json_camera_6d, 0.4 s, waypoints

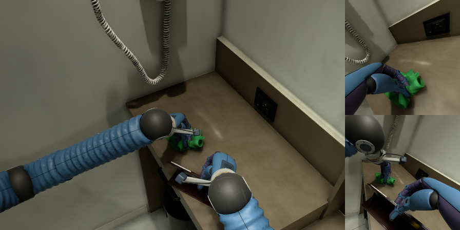R 88 173 896, -26 45 86, 40 -76 51, 19, tips 15 17 145, 22 50 141, 6 51 142, -11 49 138. L 46 92 1071, 30 67 68, -11 73 -67, 1, tips 11 -36 144, 23 -49 142, 6 -54 143, -10 -43 136. Camera 846, -5 -71 -71
{"right": {"position": [0.088, 0.173, 0.896], "rotation": [-0.880, -0.475, -0.017, 0.399, -0.759, 0.514], "gripper": 0.019, "thumb": [0.015, 0.017, 0.145], "index": [0.022, 0.050, 0.141], "middle": [0.006, 0.051, 0.142], "ring": [-0.011, 0.049, 0.138]}, "left": {"position": [0.046, 0.092, 1.071], "rotation": [0.947, -0.130, -0.293, -0.108, 0.733, -0.672], "gripper": 0.001, "thumb": [0.011, -0.036, 0.144], "index": [0.023, -0.049, 0.142], "middle": [0.006, -0.054, 0.143], "ring": [-0.010, -0.043, 0.136]}}

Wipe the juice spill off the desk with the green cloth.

{"right": {"position": [0.088, 0.174, 0.898], "rotation": [-0.878, -0.478, -0.017, 0.402, -0.756, 0.517], "gripper": 0.004, "thumb": [0.014, 0.025, 0.145], "index": [0.022, 0.047, 0.140], "middle": [0.006, 0.045, 0.139], "ring": [-0.011, 0.046, 0.136]}, "left": {"position": [0.038, 0.065, 1.107], "rotation": [0.945, -0.139, -0.295, -0.103, 0.730, -0.676], "gripper": 0.000, "thumb": [0.019, -0.082, 0.131], "index": [0.018, -0.027, 0.130], "middle": [0.006, -0.037, 0.135], "ring": [-0.010, -0.039, 0.135]}}
